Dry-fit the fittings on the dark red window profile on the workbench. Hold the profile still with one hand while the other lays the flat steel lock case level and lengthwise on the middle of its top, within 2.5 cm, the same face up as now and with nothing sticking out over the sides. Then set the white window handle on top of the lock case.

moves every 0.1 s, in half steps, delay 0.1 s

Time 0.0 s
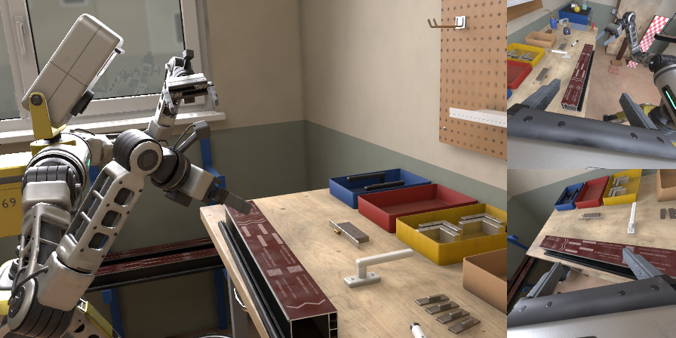C515 R480572471554557562567515427110e408598425 L453542587527545415404507473110e405579655

hold
Re507506505
Re517514512
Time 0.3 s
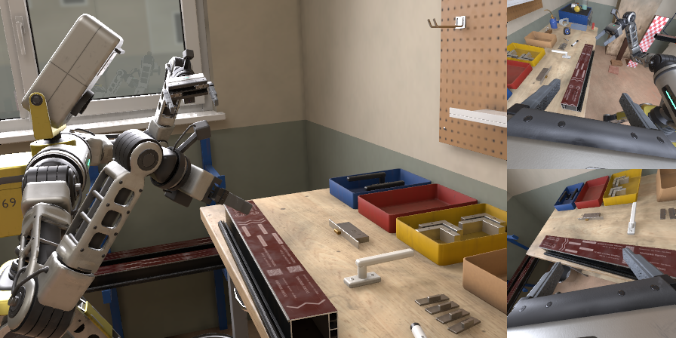C515 R480572471554557562567515427110e408598425 L453542588527545415404507473110e405579655

Re525520518
Re527520522
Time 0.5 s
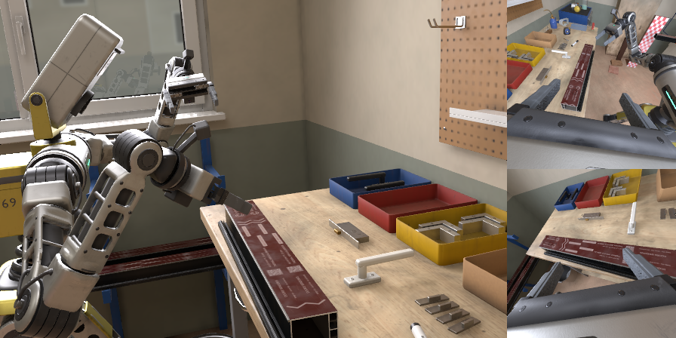C515 R480572471554557562567515427110e410600426 L453542587527545415404507473110e405579655

Re527520522
R504502505500502500500e526516520 L502504499
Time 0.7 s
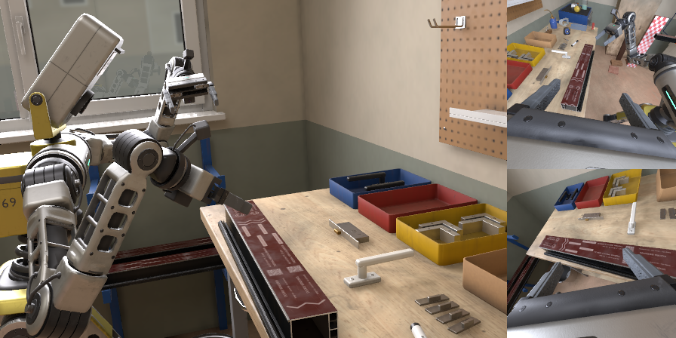C515 R480572471554557562567515427110e413602428 L453542587527545415404507473110e405579655

R518506519498508501500e519504511 L508514494504500502500
R534512539497514505500e513488497 L517528486511500504500
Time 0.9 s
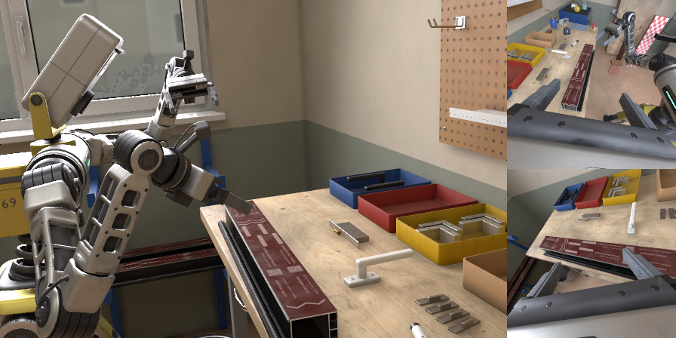C515 R481573472555557561566515426110e416604430 L454543587527545415404507473110e405579655

R551518557496524508500 L528544480518500506500
R561522567495530509500e526454487 L533554477521500507500
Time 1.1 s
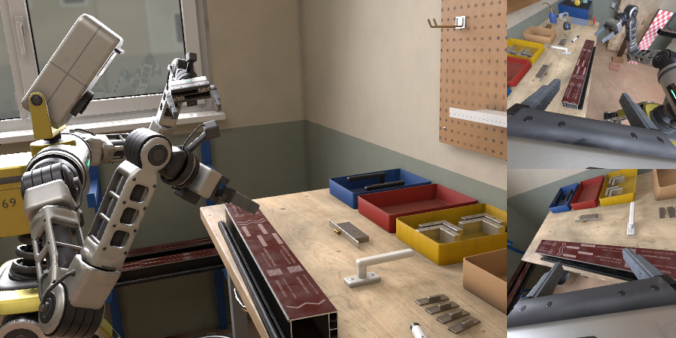C515 R485574477557559557561516422110e417603430 L456547586526550417404507473110e406579654

R562522568495530509500e538444493 L531556475522500508500
R558520564496530508500e550458509 L531554475522500508500
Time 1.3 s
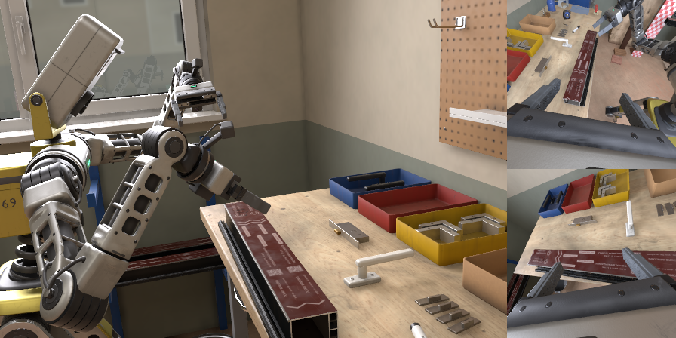C515 R492577484561563548551516415110e420598429 L459553583525557421404506474110e409578652

R557520562495530507500e575484540 L533556477522500508500
R561522567496530508500e592502567 L534560475523500507500
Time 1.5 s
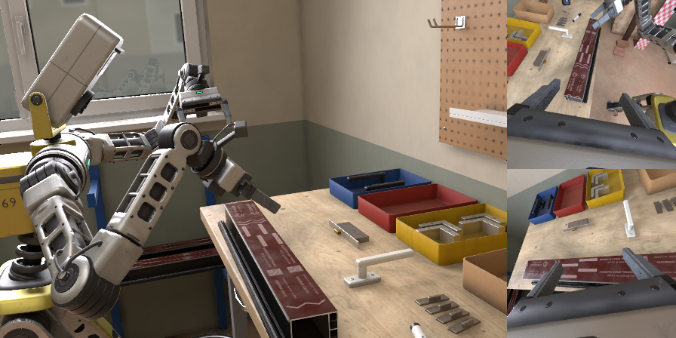C515 R498579491564566540540516410110e425593429 L463558580523564426403505475110e411578650

R566524573495532509500e596506585 L536564474523500507500
R565524576495534509500e590502597 L536566471525500508500
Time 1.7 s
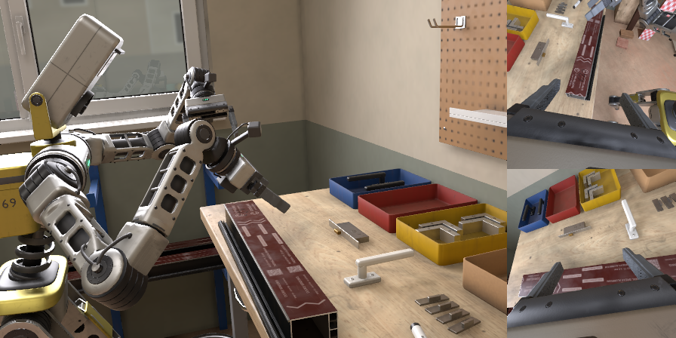C515 R505581498566568532529515406110e435593436 L467565577521571432403504475110e414577647

R567524577495536509500e581500604 L534568473526500510500
R567528577495536509500e570486600 L534568473527500509500
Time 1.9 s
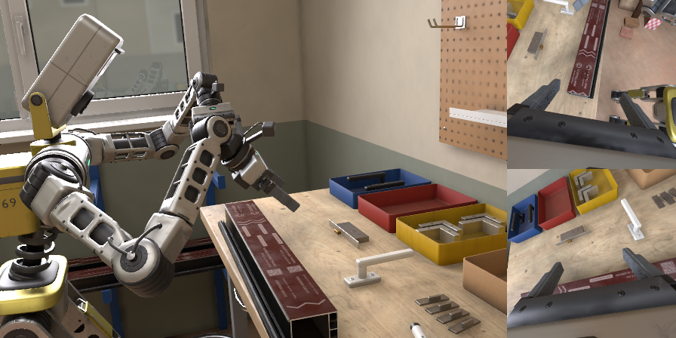C515 R514584508567572519513514402110e449593452 L471574574517579441403503476110e419576642

R564530577493534511500e559464586 L532568472526500507500
R564532574492534509500e551448580 L529568472525500508500
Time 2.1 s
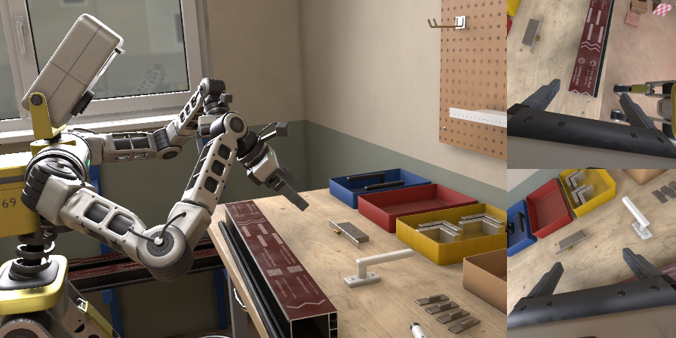C515 R519587514566574511503512401110e452592457 L474580571515584447403502476110e420576640

R565536571493534508500e545444585 L526566474525500508500
R566540570495534509500e537440591 L522564480523500507500
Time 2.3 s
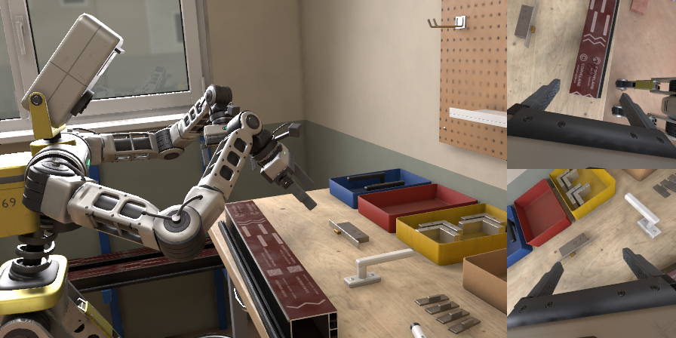C515 R528591524563577498487508401110e460583471 L478589568511590457403501477110e425575633

R563542563496534511500e527448601 L516556482519500505500
R558542556496532508500 L509546485514500504500
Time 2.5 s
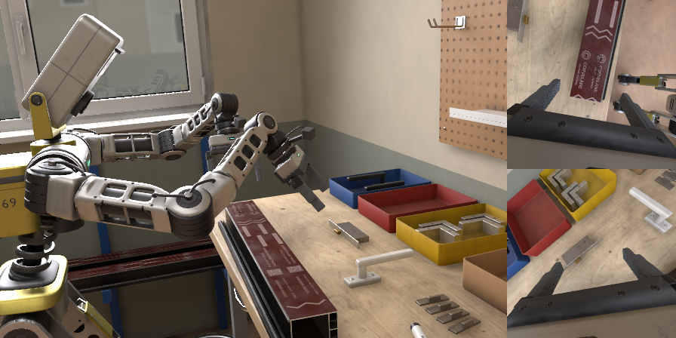C515 R533595529561579491477506403110e462580476 L479594566509592463403501477110e426575631

R551548548496528508500e505472612 L506538488508500504500
R543552535496524508500e496472601 L504532489
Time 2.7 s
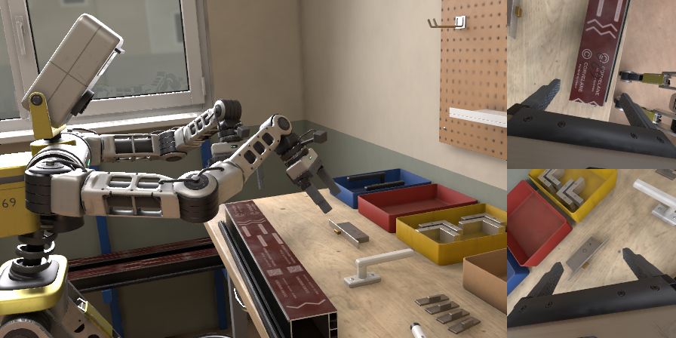C515 R539599535557581482466503406110e464576488 L480599565508594467403500477110e427576628

R537552521497520505500 L503526490
R527550509500512503500 L501516494
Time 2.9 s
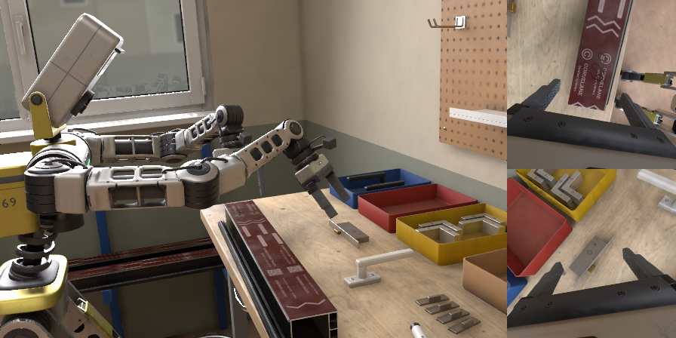C515 R544604538553582476458501409110e464573499 L481602564507594468403500477110e427577627

R516546500
R509532495500502500500
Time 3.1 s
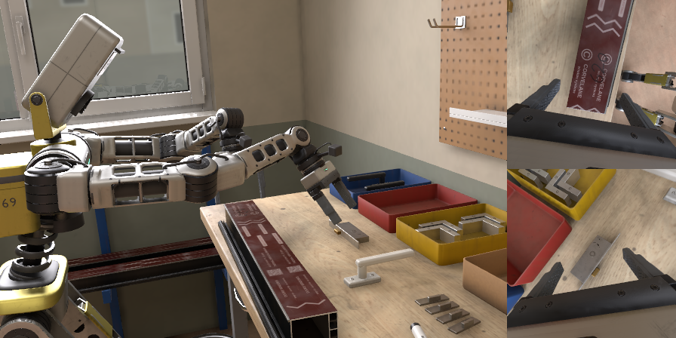C515 R546609538551582474455500411110e462572507 L481603563507594468403500477110e427578626

hold
hold
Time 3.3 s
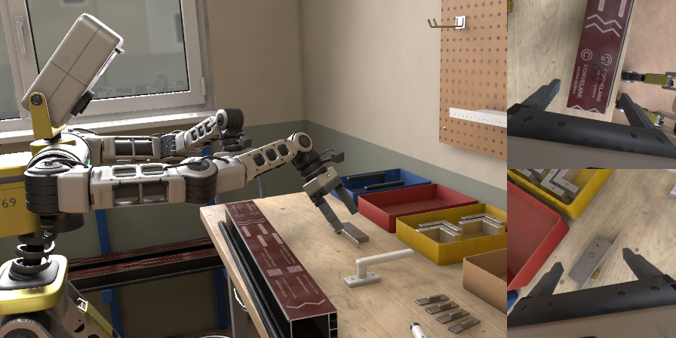C515 R547612538551582474454500411110e462573509 L481603563507594468403500477110e427578627

hold
hold
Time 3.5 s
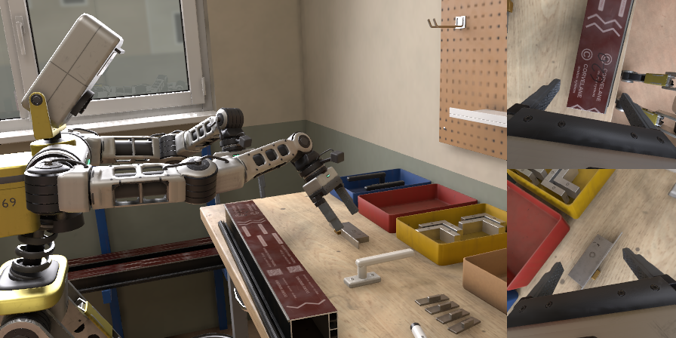C515 R547612538551582474454500411110e462573509 L481603563508594468403500477110e427578627

hold
R505520496 L502516493
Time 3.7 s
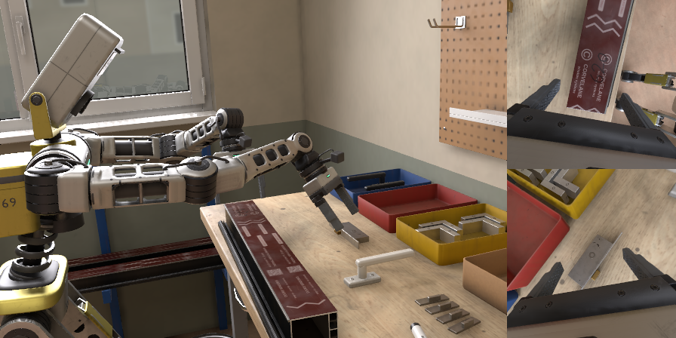C515 R547612538551582474454500411110e462573509 L481603563508594468403500477110e427578627

R511538491501500502500 L502532486
R512542493 L502540483
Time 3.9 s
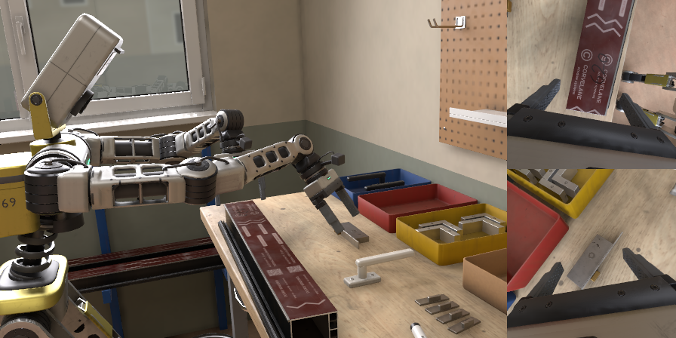C515 R548615538551582474454500411110e462573509 L481606562508594468403500477110e427579626

R510530497 L503538485
R504516499 L503532490
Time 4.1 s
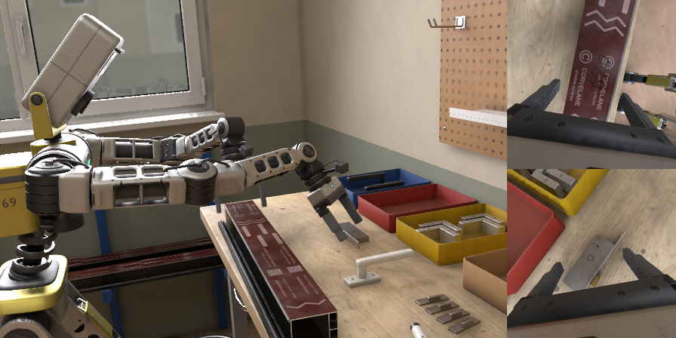C515 R549619537550582474454500411110e461575512 L481611560507594468403500477110e427582625

R502506499 L502522493
hold
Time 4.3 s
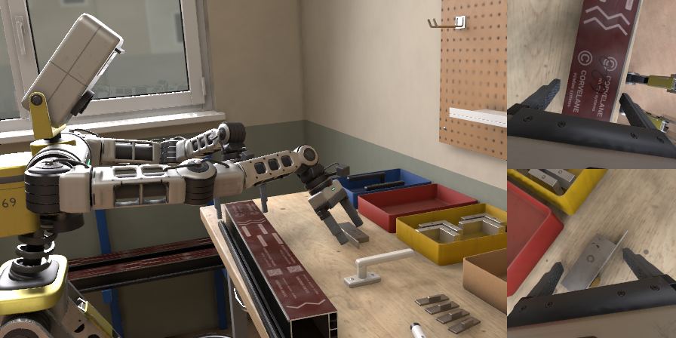C515 R549620537550582474454500411110e460575513 L481613560508594468403500477110e427583625

L499504498
R500500500500500500460
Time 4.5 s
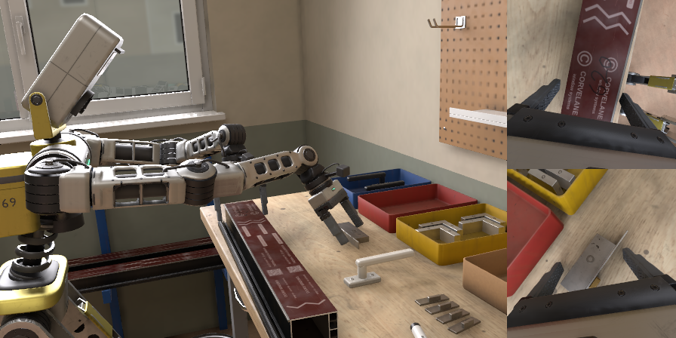C515 R549620537550582474454500411110e460575512 L481614559507594468403500477110e427583624

R500500500500500500460
R500500500500500500460
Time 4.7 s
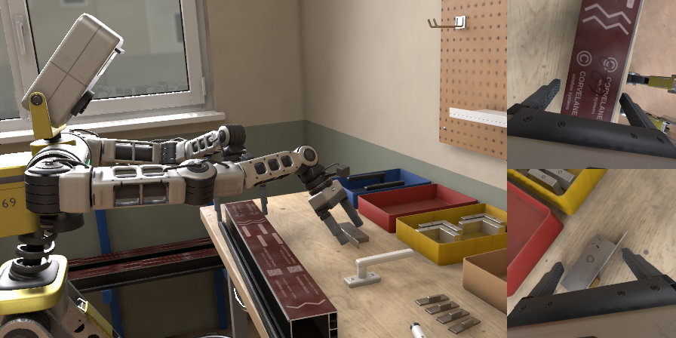C515 R549620537550582474454500411093e460575512 L481614559507594468403500477110e427583624

R500500500500500500484
hold
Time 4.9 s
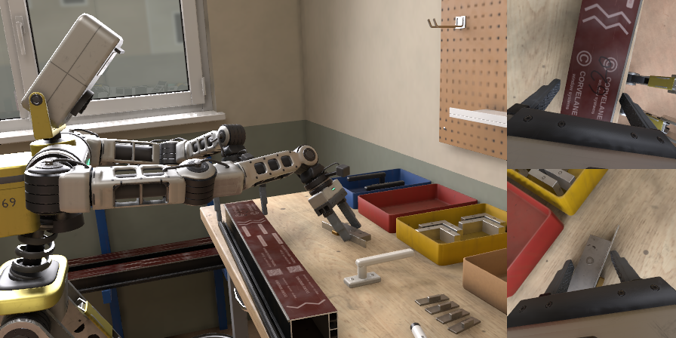C515 R549620537551582474454500411064e460575512 L481614559508594468403500477110e427583625

hold
R500502500500498500490 L501500502500500500460
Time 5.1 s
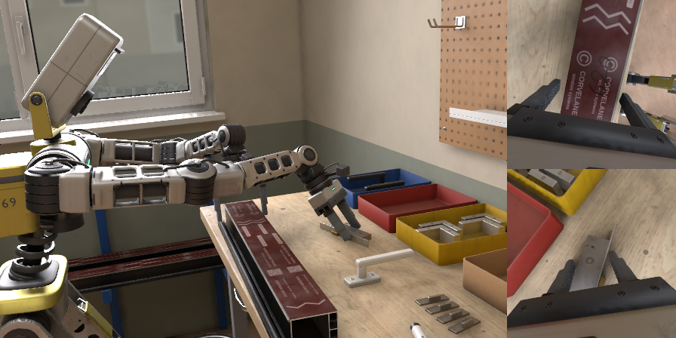C515 R549620537551582474454500411063e460575512 L481614559508594468403500477110e427583625

R500502500500498500490 L501500502500500500460
R500502500500500500460 L502500499500500500460
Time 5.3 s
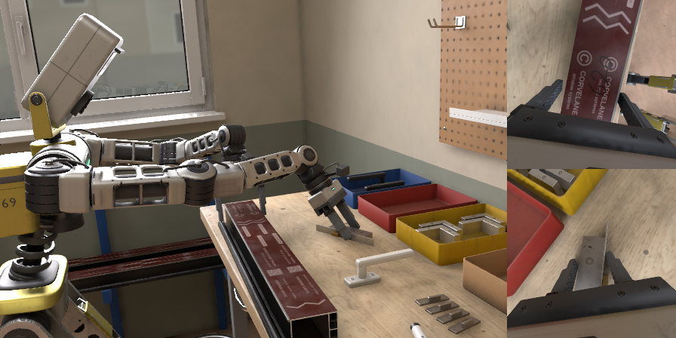C515 R549620537551582474454500411054e461575512 L481614559508594468403500477087e427583625

R500500500500500500460 L499500498500500500460
R500500500500500500490 L500500497500500500490
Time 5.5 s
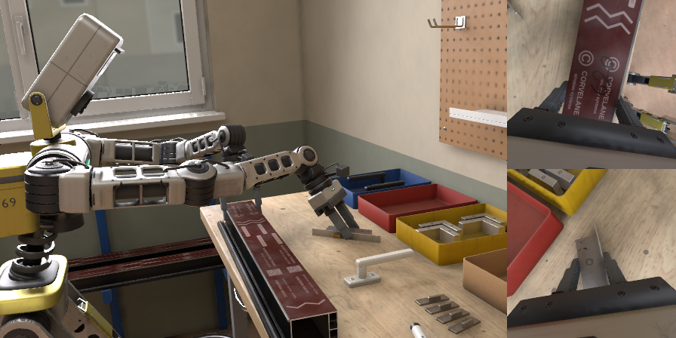C515 R549620537551582474454500411043e461575512 L481614559508594468403500477078e427583625

R500500500500500500490 L500500497500500500490
R500500500500500500490 L500500497500500500490
hold
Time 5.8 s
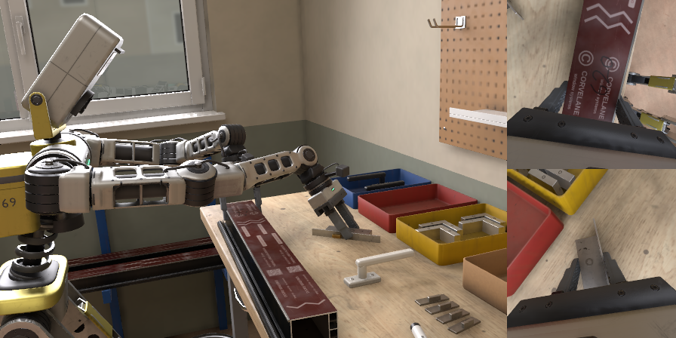C515 R549620537551582474454500411043e461575512 L481614559508594468403500477078e427583625

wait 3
R497478500
R495452497500502500500
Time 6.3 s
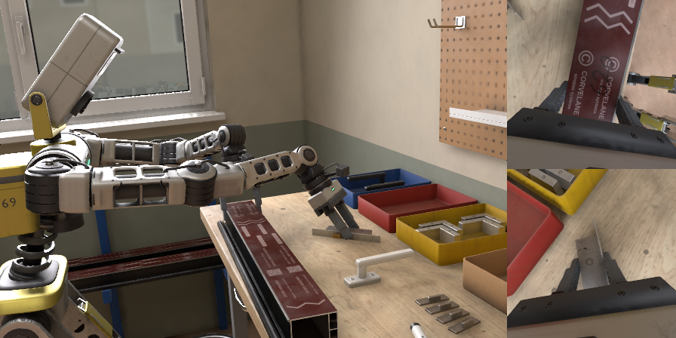C515 R549619537551582474454500411043e461575511 L481614559508594468403500477078e427583625

R491428495500510500500
R483420491500520500500
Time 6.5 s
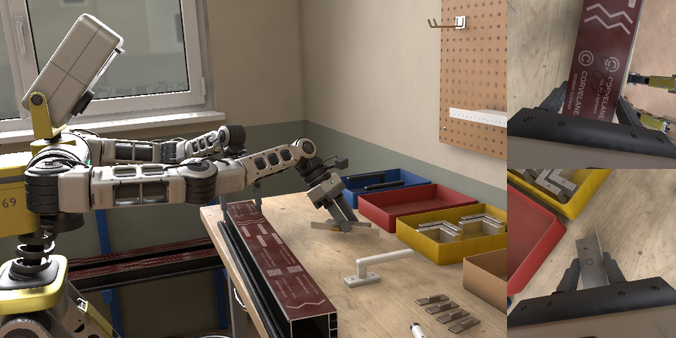C515 R548614536550582474453500412043e461574510 L482614559508594468403500477078e427583625

R468418479500528500500 L500500500
R452426462500532500500
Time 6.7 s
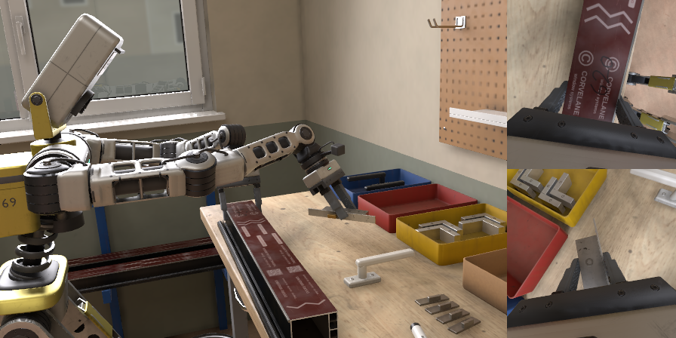C515 R546605535548582469446501416043e461569510 L482614559508594468403500477078e427583625

R436444446500534500500e514482425 Le500500500
R425466437500536503500e510478410
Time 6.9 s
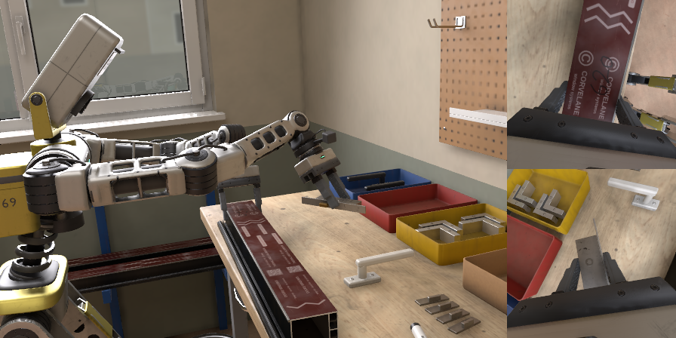C515 R539596529543582463434501425043e464566501 L482614559508594468403500477078e427583625

R417484431500536503500e506480408
R415494429500536503500e498476407
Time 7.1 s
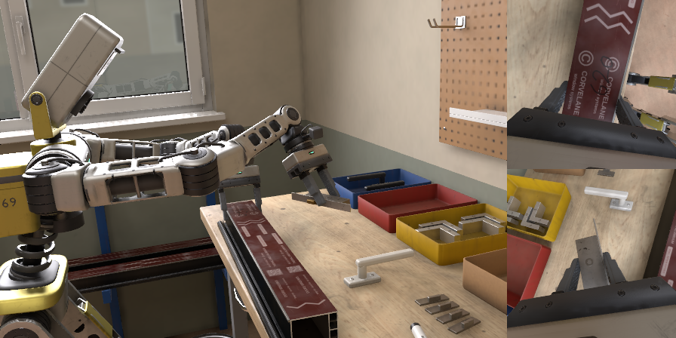C515 R532594524539582459427501432043e464565496 L482614559508594467403500477078e427583625

R415500429500536503500e491474412
R417500431498536501500e487468423
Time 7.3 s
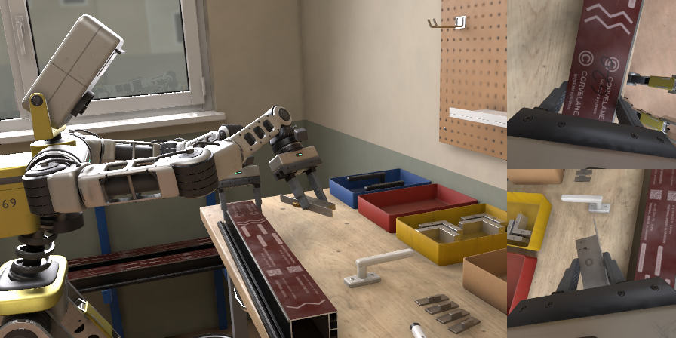C515 R523594516533582454418501442043e464563486 L482614559508594467403500477078e427583625

R415506432498534501500e481464425
R419506434500534503500e477458429
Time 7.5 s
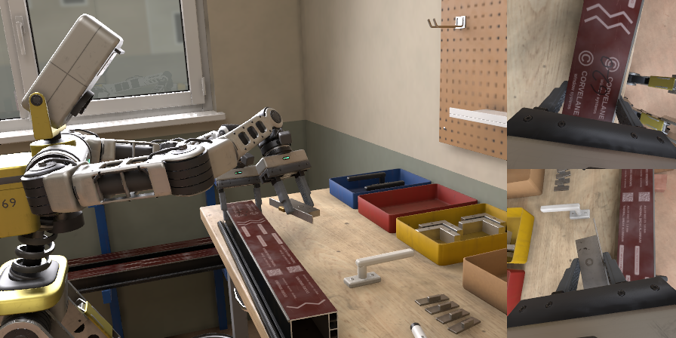C515 R514594509528582450412501453043e463559477 L482614559508594467403500477078e427583625

R427510441501532502500e478462443
R439518452501528502500e480478452
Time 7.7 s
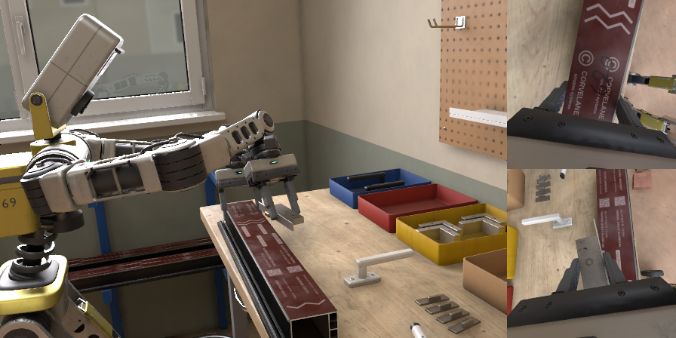C515 R506595502521582447407501464043e461555470 L482614559508594467403500477078e427583625

R457524465500520503500e485486468
R473526478500514503500e492492483
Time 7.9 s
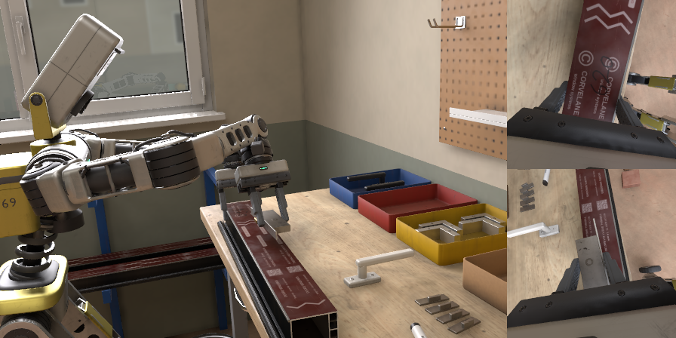C515 R500597498516582446404501472043e458552464 L482614559508594467403500477078e427583625

R488518492e496492495
hold
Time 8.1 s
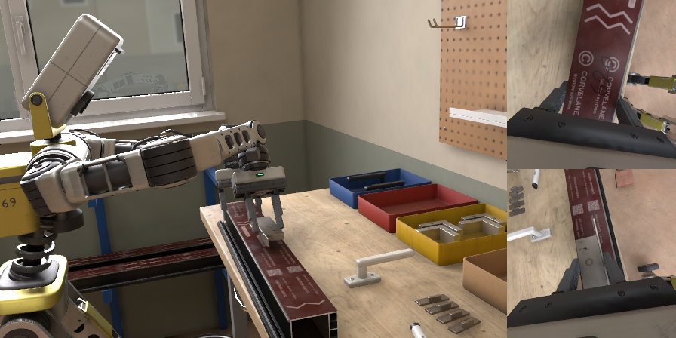C515 R498600496513582445403500476043e457551462 L482614559508594467403500477078e427583625

R500500500
hold
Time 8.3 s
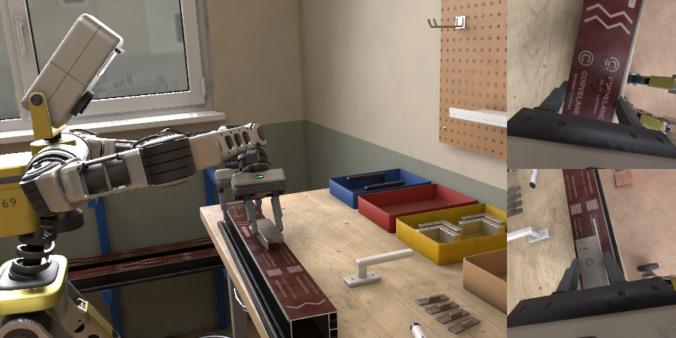C515 R498600496513582445403500476043e457551462 L482614559508594467403500477078e427583625

R500500500
R497508500
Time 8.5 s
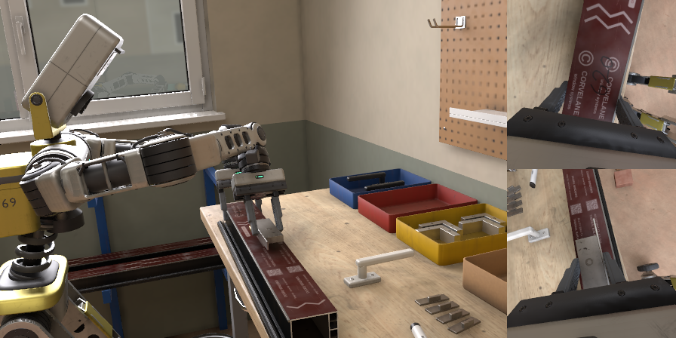C515 R498600496513582445403500476043e457551462 L482614559508594467403500477078e427583625

R497518500e500500500
R499520498e500494503
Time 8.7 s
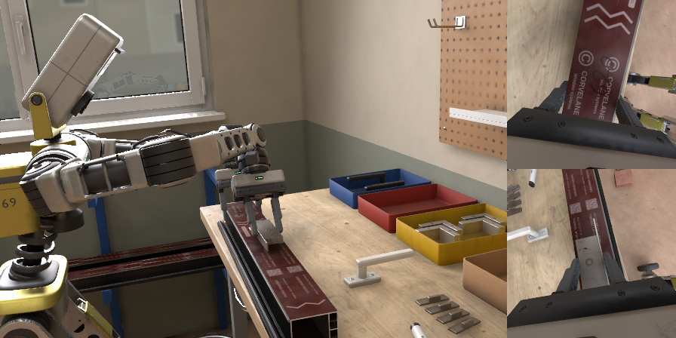C515 R498602495513582445403500476043e457551462 L482614559508594468403500477078e427583625

R500516500e498492501
R500512500e500494503
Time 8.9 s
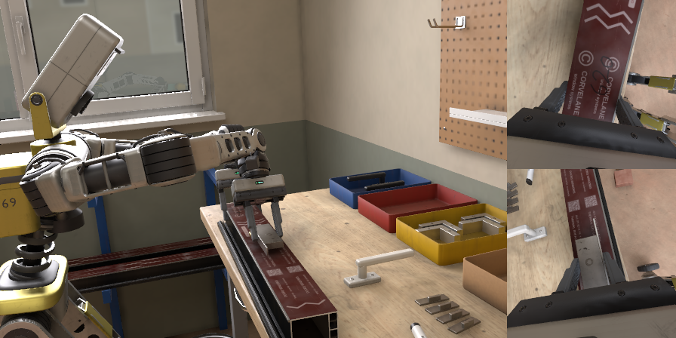C515 R498604495513582445403500476043e457551462 L482614559508594467403500477078e427583625

R498508501e500494503
R498504501e500494503
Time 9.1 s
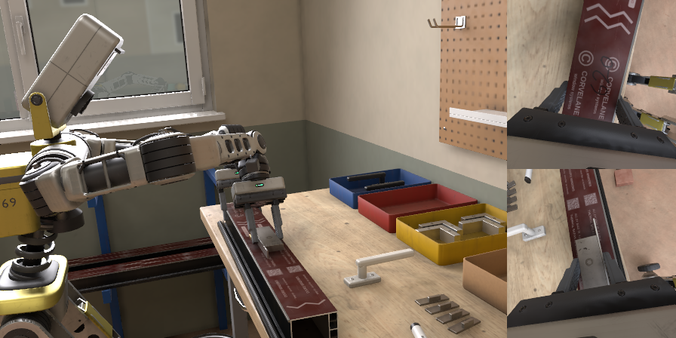C515 R498605495513582445403500476043e457550462 L482614559508594468403500477078e427583625

hold
R500500500
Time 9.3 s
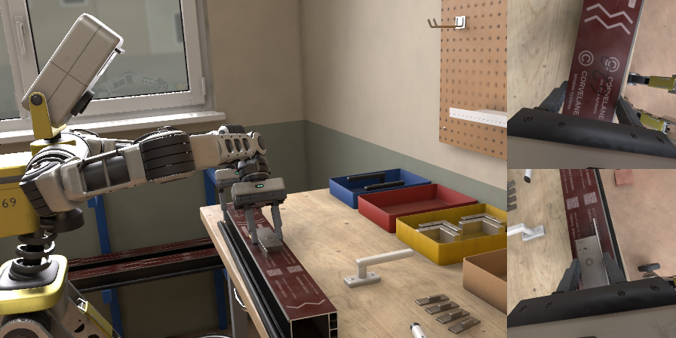C515 R498605495513582445403500476043e457549463 L482614559508594468403500477078e427583625

hold
R500500500500500500515
hold
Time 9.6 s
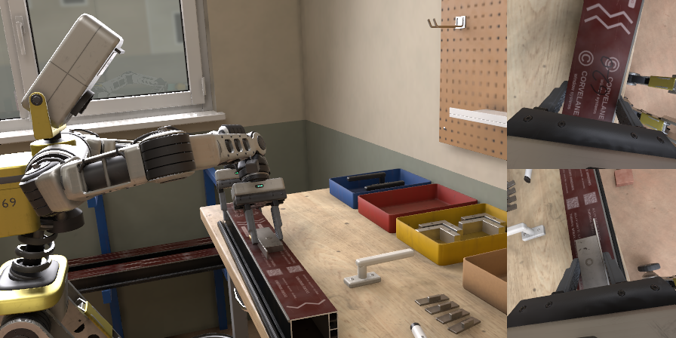C515 R498605495513582445403500476043e457549463 L482614559508594468403500477078e427583625

hold
hold
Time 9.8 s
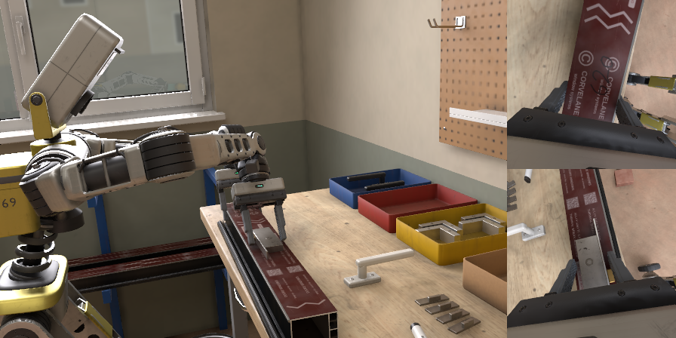C515 R498605496513582445403500476058e457549463 L482614559508594468403500477078e427583625

R500496500
R499474506e495474507
R501452507500496500500e489450512
